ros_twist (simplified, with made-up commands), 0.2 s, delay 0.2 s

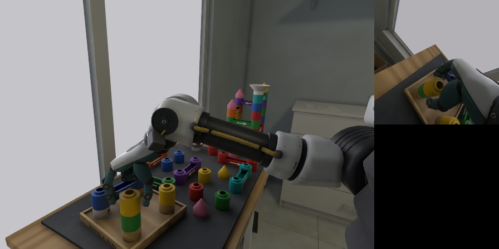R 507 -198 123, 1 2 -100, 100 9 1, 56, tips 15 11 124, 24 82 125, 6 83 125, -10 40 62, -21 39 57. Base. Camera 291 176 410, 23 -94 -27, -97 -24 2

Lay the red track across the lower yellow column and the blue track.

twist: {linear: {x: 0.001, y: 0.002, z: 0.027}, angular: {x: 0.00, y: 0.00, z: 0.00}}
gripper: {position: 0.056}
thumb: {thumb_x: 0.000, thumb_y: 0.000, thumb_z: 0.000}
index: {index_x: 0.000, index_y: 0.000, index_z: 0.000}
middle: {middle_x: 0.000, middle_y: 0.000, middle_z: 0.000}
ring: {ring_x: 0.000, ring_y: 0.000, ring_z: 0.005}
little: {little_x: 0.000, little_y: 0.000, little_z: 0.000}
cmd_vel: {linear: {x: 0.000, y: 0.000}, angular: {z: 0.00}}
